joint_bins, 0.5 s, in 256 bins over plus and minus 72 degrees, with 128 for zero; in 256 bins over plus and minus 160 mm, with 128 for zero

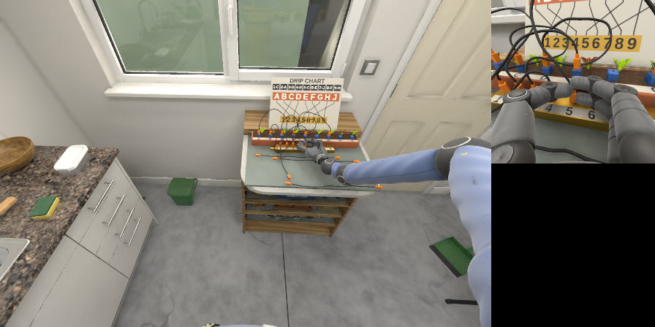R joints 72 37 -131 67 37 -24 -164, 1074 -333 904, 95 21 -23, 19 -98 -9, 0, tips 0 -12 157, 15 4 158, -15 14 160. Torso joints 897. Base. Camera 139 -6 1712, 68 2 -73, 2 -100 0

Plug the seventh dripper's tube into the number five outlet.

128 128 128 128 128 128 128 31 128 104 141 128 151 137 128 150 137 128 128 128 128
